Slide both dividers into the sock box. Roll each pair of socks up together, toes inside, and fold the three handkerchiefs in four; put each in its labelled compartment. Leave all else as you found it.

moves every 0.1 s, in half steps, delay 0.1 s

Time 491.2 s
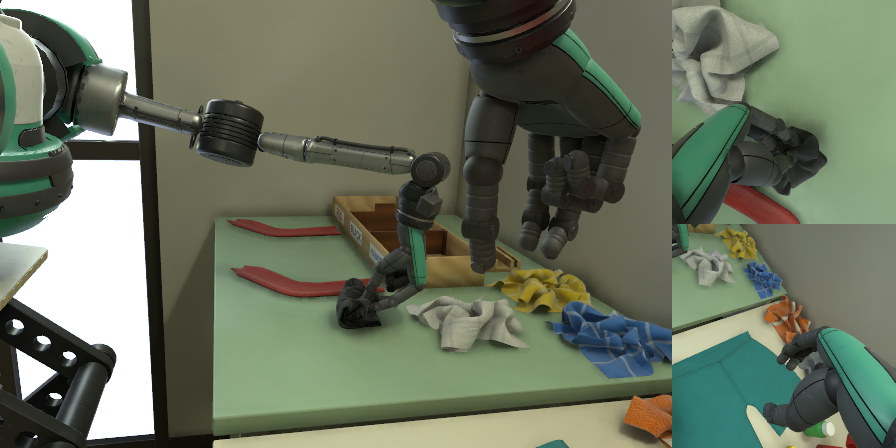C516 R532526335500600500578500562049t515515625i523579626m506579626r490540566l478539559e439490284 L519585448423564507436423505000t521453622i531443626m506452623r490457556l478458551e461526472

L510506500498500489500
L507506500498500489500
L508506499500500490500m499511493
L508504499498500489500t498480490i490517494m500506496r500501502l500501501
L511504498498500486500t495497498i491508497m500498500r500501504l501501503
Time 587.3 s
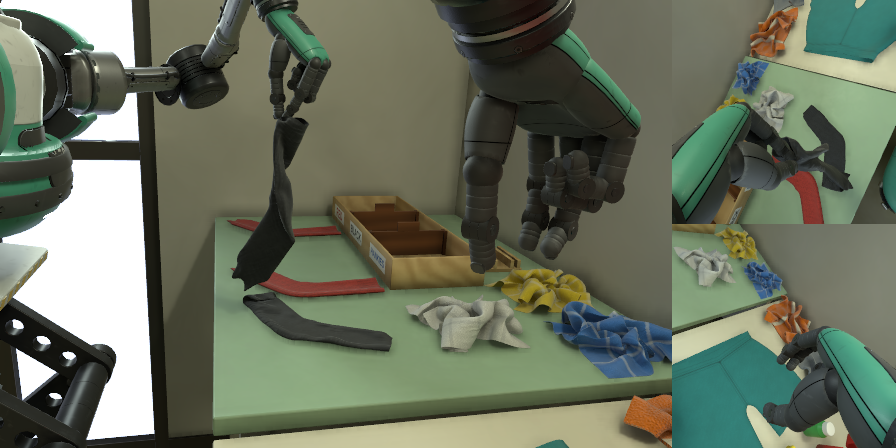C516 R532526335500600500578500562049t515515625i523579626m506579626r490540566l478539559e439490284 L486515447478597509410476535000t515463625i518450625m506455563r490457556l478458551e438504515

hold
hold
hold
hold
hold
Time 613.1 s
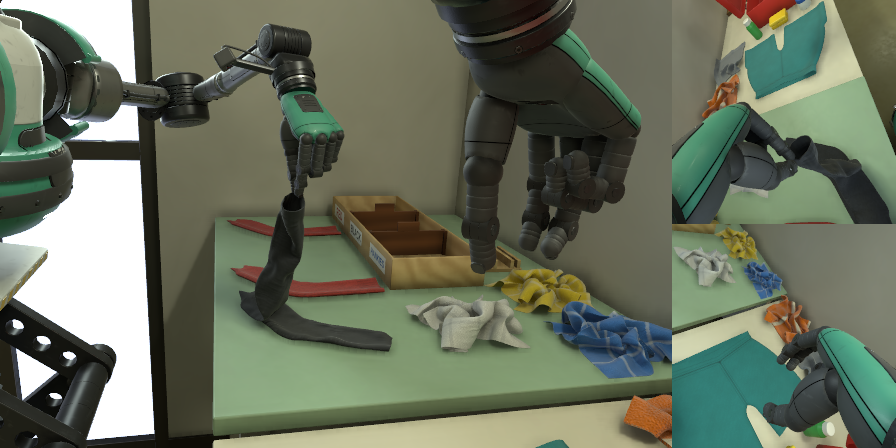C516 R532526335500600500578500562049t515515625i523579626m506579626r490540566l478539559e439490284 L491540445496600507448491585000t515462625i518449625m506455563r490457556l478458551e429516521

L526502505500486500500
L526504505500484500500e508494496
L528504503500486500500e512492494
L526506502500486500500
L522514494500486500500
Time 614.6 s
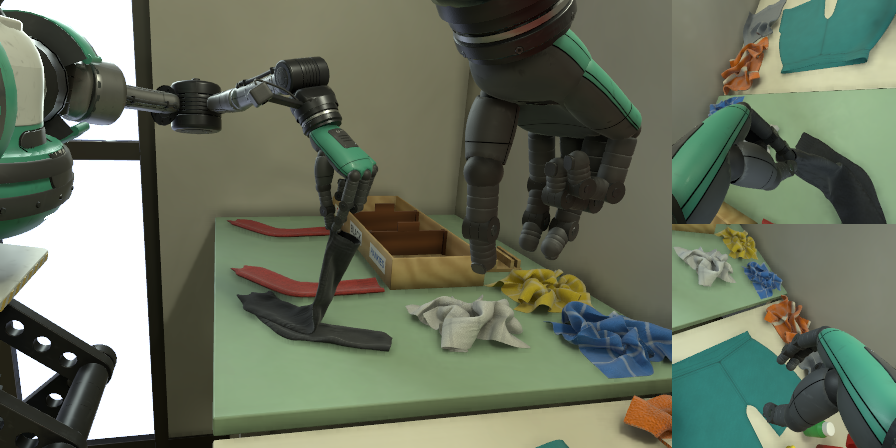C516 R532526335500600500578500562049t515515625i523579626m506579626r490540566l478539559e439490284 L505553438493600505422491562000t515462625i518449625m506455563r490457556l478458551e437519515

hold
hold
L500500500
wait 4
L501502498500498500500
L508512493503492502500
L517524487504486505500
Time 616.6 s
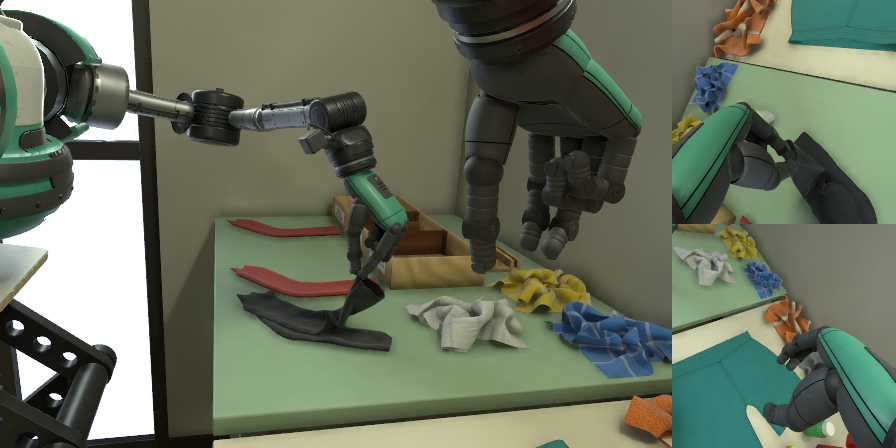C516 R532526335500600500578500562049t515515625i523579626m506579626r490540566l478539559e439490284 L515568432477597510412475540000t515462625i518449625m506455563r490457556l478458551e450523501

L528528493506490512500e523502462
L523530492504490511500e521506461
L525530493504492511500
L524528495505494514500
L521528495507494515500
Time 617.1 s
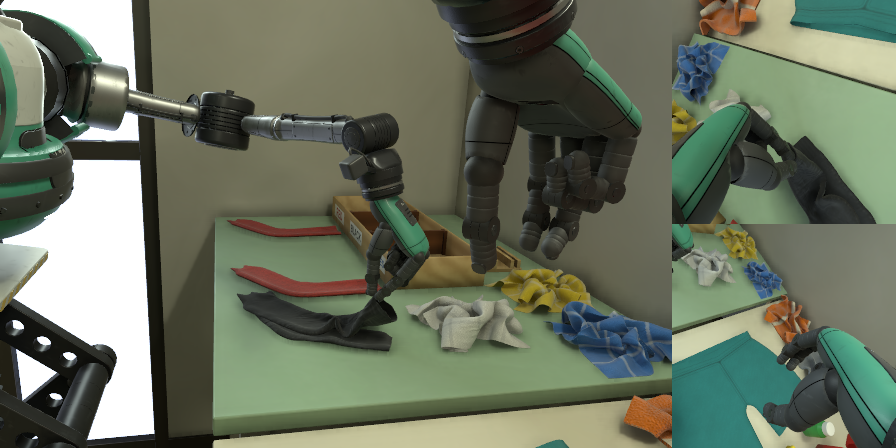C516 R533525335500600500578499562049t515515625i523579626m506579626r490540566l478539559e439490284 L522576430466593512412464531000t515462625i518450625m506455563r490457556l478458551e455523491

L521528495507494515500
L521528495507496515500
L522528497505496516500
L524528495505496516500
L521528495507496515500i501511496
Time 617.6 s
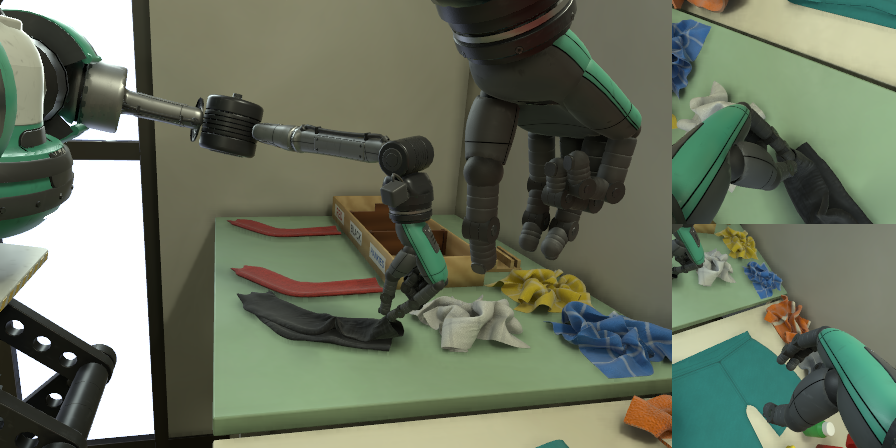C516 R532526335500600500578500562049t515515625i523579626m506579626r490540566l478539559e439490284 L527583429453587514417450525000t515462625i518450625m506455563r490457556l478458551e460524477

L514518495504496508500t501490497i500507497m500501503r500501502l500501501
Lt501496498i500500499m500501506r500501503l500501503
L504500501t501502499i499492500m500501510r500503508l501503506
Lt501500500i499495501m500500509r500501505l501502507
L503502500t501506500i498491500
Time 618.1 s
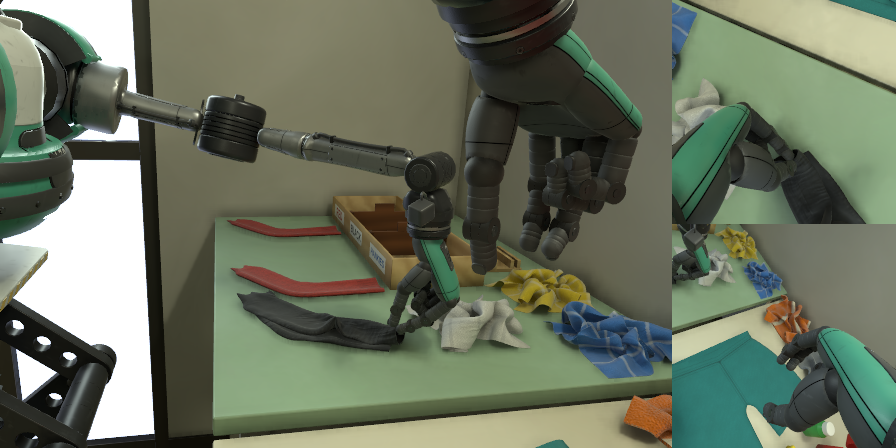C516 R532526335500600500578500562049t515515625i523579626m506579626r490540566l478539559e439490284 L529586428446583515420444522000t514462624i517447625m506456569r490459560l478460554e463524467

L504500498t500504500i499496500m500500502r500500502
L514494495500500497500t500504500i499496500
L526486492498500493500t500502500i500498500r500500502
L532484491497500490500t500502500i500498500r500500502
L529482491497502488500t500502500i500498500
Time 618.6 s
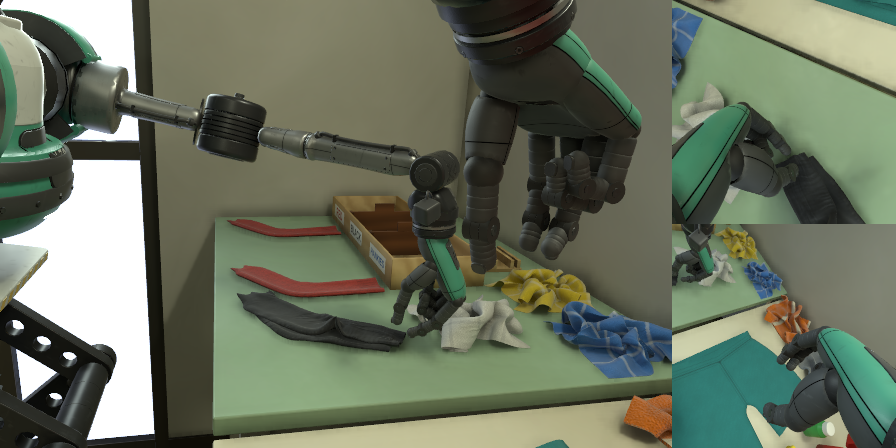C516 R532526335500600500578500562049t515515625i523579626m506579626r490540566l478539559e439490284 L532586428448584514419446522004t515467624i515439626m506456575r490459564l479461559e463523463

L511470498495504484500t500502500i499498500r500501501
L489458504493508480500t500503500i499497500
L474452511492510477500
L470450510492510477500t500503500i500497500e477492598
L470450510492510477500
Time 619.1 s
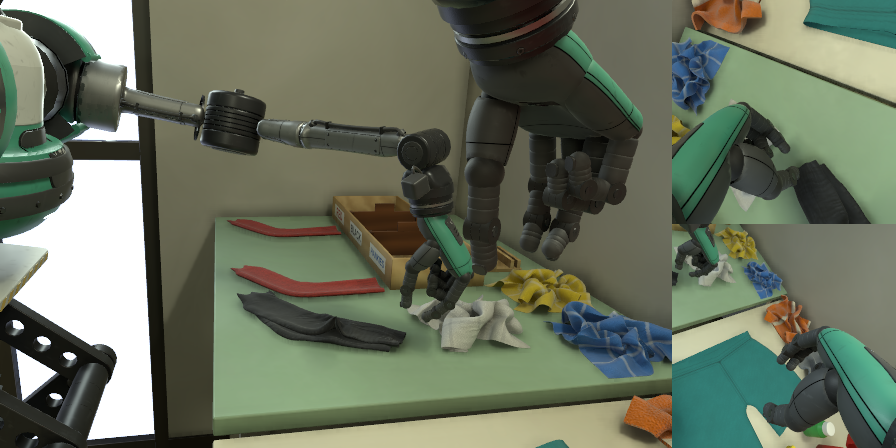C516 R533526335500600500578499562049t515515625i523579626m506579626r490540566l478539559e439490284 L534578427462591513413460528009t515471624i515436625m506456575r490460566l479461559e461522475

L474454508491510478500i500498500
L484470505
hold
hold
L500500500500500500500
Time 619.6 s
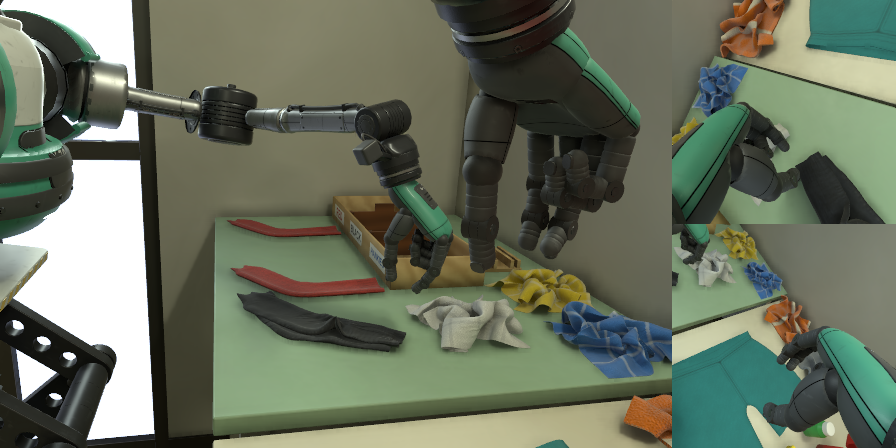C516 R532525335500600500578499562049t515515625i523579626m506579626r490540566l478539559e439490284 L530569429476597510410474536012t515472624i515434625m506456574r490460566l479461559e457520489

hold
hold
hold
L469498519496508495500t501501500i500499500
L438496536494516491500t501502500i500498500
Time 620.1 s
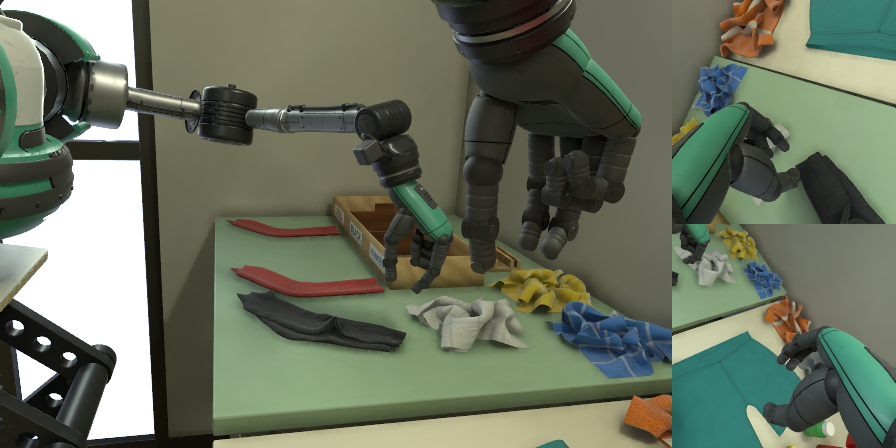C516 R532526335500600500578500562049t515515625i523579626m506579626r490540566l478539559e439490284 L530569429476597510410474536012t515472624i515434625m506456574r490460566l479461559e457520489

L418496551491520488500t500502500
L415494551491522488500t500503500i500498500
L415496551491522488500t500502500
L416496550491522488500t500502500i500498500e411498581
L417498548491522488500e405492574
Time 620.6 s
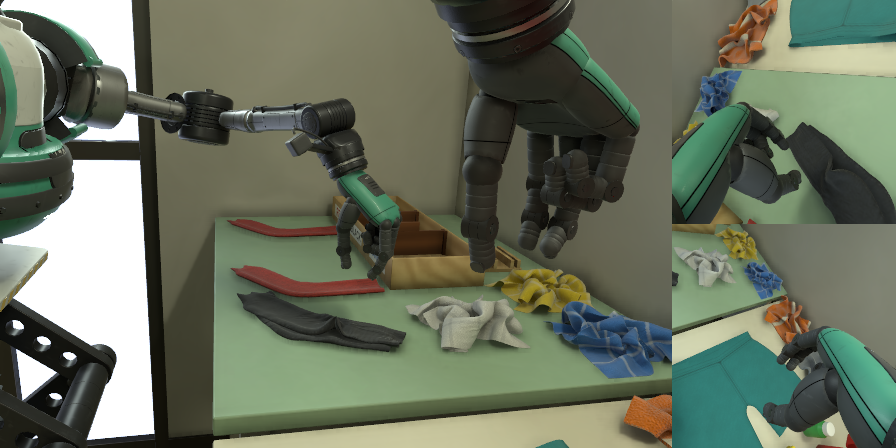C516 R532525335500600500578499562049t515515625i523579626m506579626r490540566l478539559e439490284 L512569440488599507415486551016t515475624i515432625m506456574r490460566l479461559e441523511

L419498549491522488500t500501500i500498500
L423508550492522491500
L429518549492520494500t500501500
L432524549494520495500
L433524547494518495500t500502500i499499500
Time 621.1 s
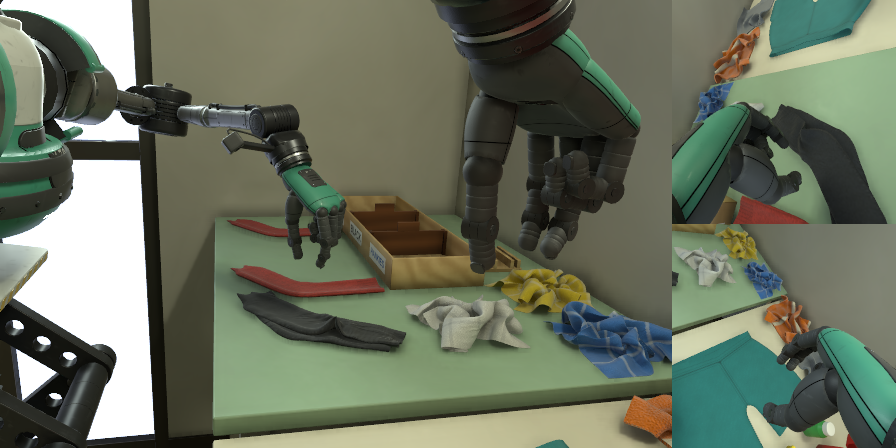C516 R532526335500600500578499562049t515515625i523579626m506579626r490540566l478539559e439490284 L493570451498600501425498566019t515477624i516429625m506456574r490460566l479461559e417521526

L433524547494518495500
L433526547494518495500i500499500
L434526548494520495500i500499500
L440524545494518495500
L460516530
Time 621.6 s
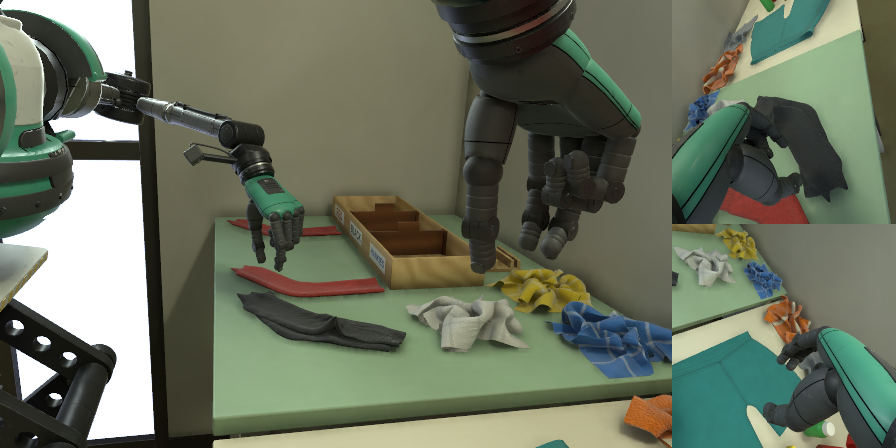C516 R532526335500600501578499562049t515515625i523579626m506579626r490540566l478539559e439490284 L477576463503600496437505577021t515478624i515428625m506456574r490460566l479461559e394515531

L483506513498504499500
hold
hold
hold
Lt500501501i500498501m500500501
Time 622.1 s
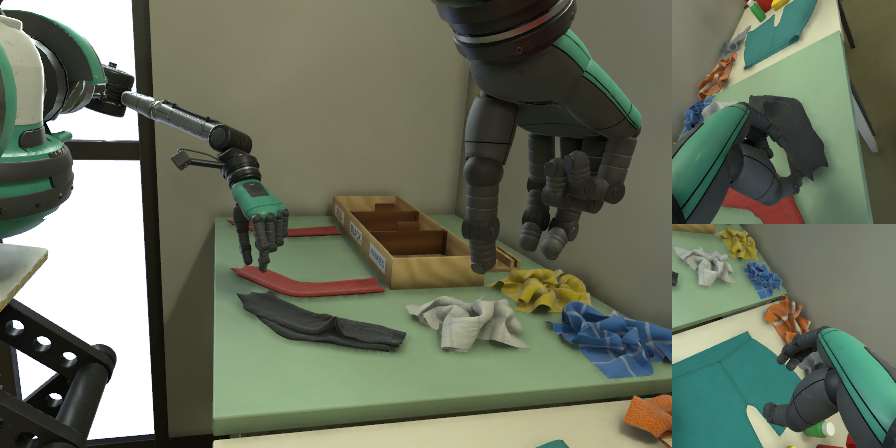C516 R532526335500600500578500562049t515515625i523579626m506579626r490540566l478539559e439490284 L472578467504600494441507580021t515478624i515428625m506456574r490460566l479461559e387512532

Lt500508502i501490502m499499510
Lt500520502i502482502m498487533
Lt500528499i505473498m497459546
Lt500525497i507477497m499446538
Li506486497m502453516
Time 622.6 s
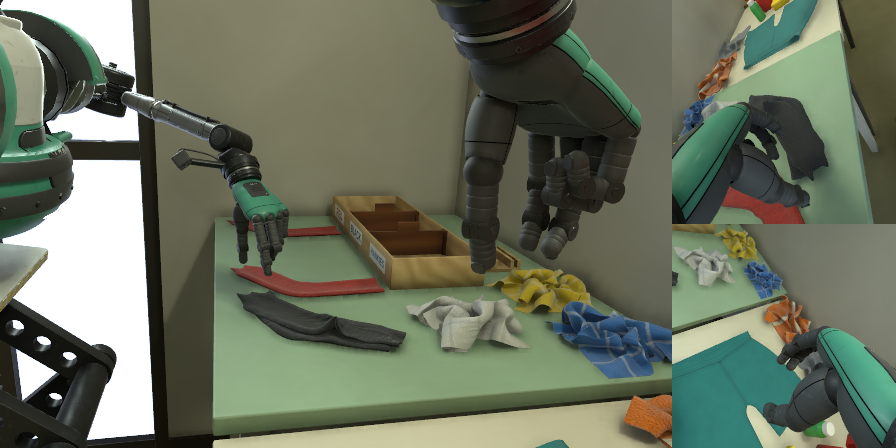C516 R532526335500600500578500562049t515515625i523579626m506579626r490540566l478539559e439490284 L472578467504600494441507580070t515503626i519403626m504431618r490460566l479461559e388513532

Lm503474502
Lm502489499
hold
hold
L498502499t500495501i500505501m500505499
L498504499t500492501m500505499
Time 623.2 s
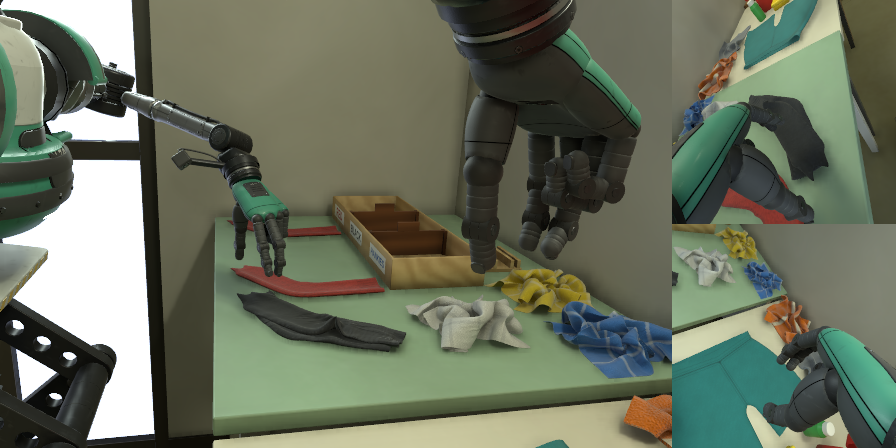C516 R532526335500600500578500562049t515515625i523579626m506579626r490540566l478539559e439490284 L472578467504600494441507580096t515512623i523394624m506394626r490460566l479461559e388513532

L498506499t500493501i500505501m500505500
L500506500t500496501
Lt500492502i500505501m500504501r500500499l500499499
L501504498498502499500t500495500i500504500m500505500r499500500l500500501
L501504498t500498500m500505500
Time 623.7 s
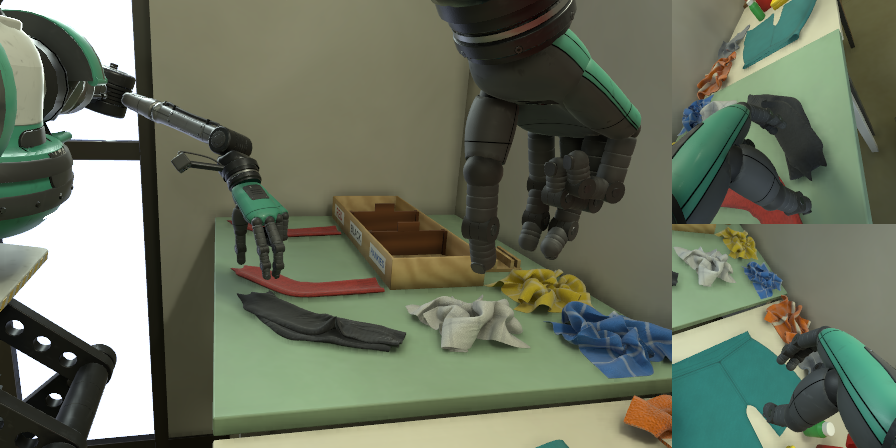C516 R532526335500600500578500562049t515515625i523579626m506579626r490540566l478539559e439490284 L472579467504600494441507580087t515503625i523401626m506401625r490460566l479461559e388513532

L498506499t500500499i501502499m500505500r500500501
L498506499t500498499i501503499m500505500
L498506499i500504500m500505500
L500504500t500496500i500506500m500505500
L500504500498500499500i500503500m500501500
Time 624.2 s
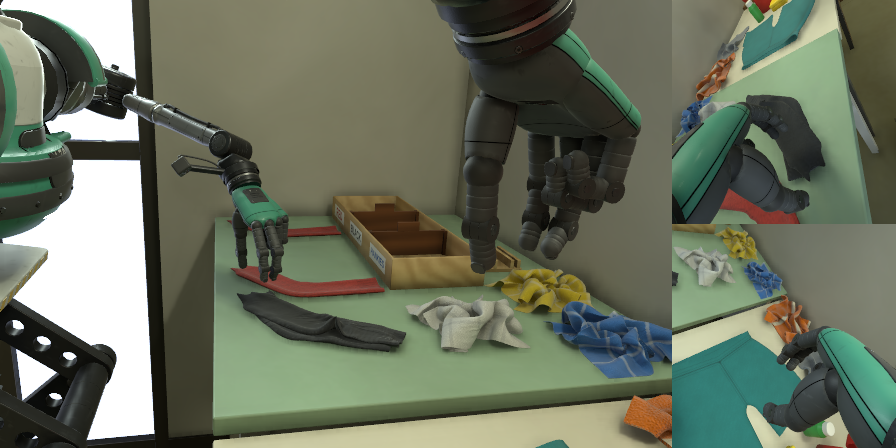C516 R532526335500600500578500562049t515515625i523579626m506579626r490540566l478539559e439490284 L472581466505600493441508581074t515498624i524408625m506409625r490460566l478461560e388513532

L501504498t500492501i500504501m500503500r500499498l501499498
L500504500t500495500i500504500m500505500r500500499l501500500
L498504499i500505500
L498504499t500497500i500505500m500505500r500500501l500500501
L500504497498500499500t500496500i500505500m500505500
